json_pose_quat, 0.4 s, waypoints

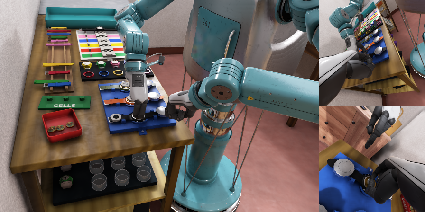R 435 60 822, 0 1 -100, 40 91 1, 0, tips 17 38 104, 19 52 104, 7 43 71. L 387 200 874, 0 2 -100, -19 98 2, 0, tips 33 -78 94, 29 -109 121, 5 -40 64. Base. Camera 735 593 1297, -47 -67 -57, -86 51 11
{"right": {"position": [0.435, 0.060, 0.822], "rotation": [0.000, 0.207, 0.978, 0.003], "gripper": 0.000, "thumb": [0.017, 0.038, 0.104], "index": [0.019, 0.052, 0.104], "middle": [0.007, 0.043, 0.071]}, "left": {"position": [0.387, 0.200, 0.874], "rotation": [0.001, 0.095, -0.995, -0.009], "gripper": 0.000, "thumb": [0.033, -0.078, 0.094], "index": [0.029, -0.109, 0.121], "middle": [0.005, -0.040, 0.064]}, "base": [0.000, 0.000, 0.000]}

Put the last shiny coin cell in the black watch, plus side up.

{"right": {"position": [0.439, 0.054, 0.816], "rotation": [-0.001, 0.207, 0.978, -0.001], "thumb": [0.018, 0.038, 0.104], "index": [0.019, 0.053, 0.106], "middle": [0.007, 0.043, 0.067]}, "left": {"position": [0.388, 0.200, 0.874], "rotation": [0.002, 0.095, -0.995, -0.009], "index": [0.029, -0.109, 0.122]}}
